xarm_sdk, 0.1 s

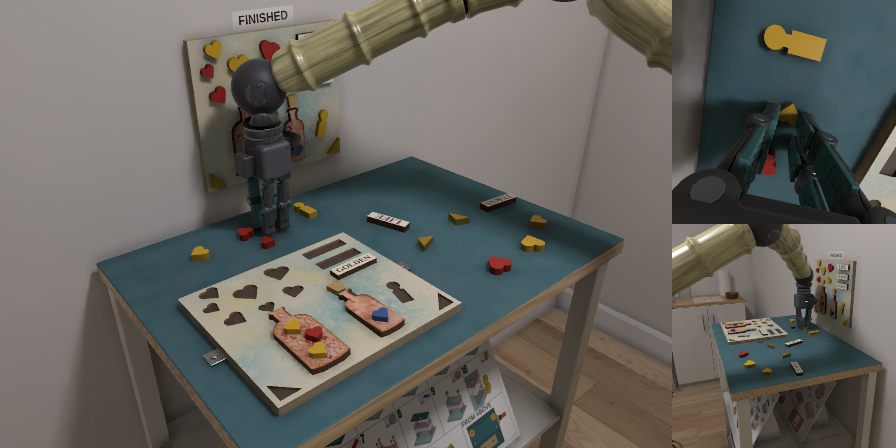R 855 55 24, 0 0 -100, -99 13 0, 22. Base. Camera 157 582 477, 63 -62 -47, -71 -70 -2
arm.set_servo_cartesian([854.7, 55.1, 23.7, -179.9, -0.2, -97.3])
arm.set_gripper_position(164)
base.move(0.0, 0.0, 0.0)

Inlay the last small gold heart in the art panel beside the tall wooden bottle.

arm.set_servo_cartesian([853.7, 54.9, 32.0, -179.8, -0.2, -97.3])
arm.set_gripper_position(117)
